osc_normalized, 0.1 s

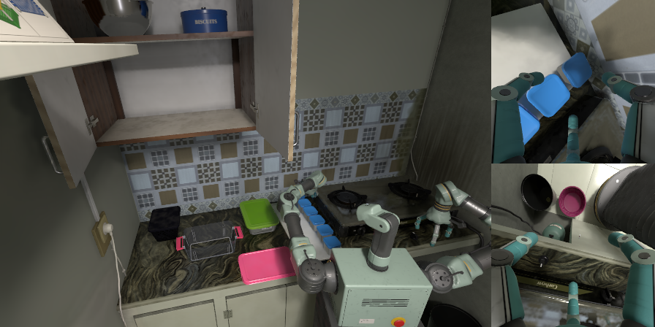R 325 -401 1014, 0 0 -100, 0 100 0, 118, tips 0 -67 147, 58 34 146, -58 34 146. L 749 122 985, 62 17 -77, 74 20 64, 99, tips 0 57 147, 50 -29 146, -50 -29 147. Base. Camera -636 398 1864, 90 6 -43, 4 -100 -4

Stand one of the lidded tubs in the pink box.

[0.000, 0.000, 0.000, 0.000, 0.000, 0.000, -0.66, 0.000, 0.000, 0.000, 0.000, 0.000, 0.000, 0.000, 0.000, 0.000, 0.000, 0.002, -0.052, 0.000, 0.000, 0.000, -0.39, 0.000, 0.000, 0.000, 0.000, 0.000, 0.000, 0.000, 0.000, 0.000, 0.000, 0.000, 0.000]
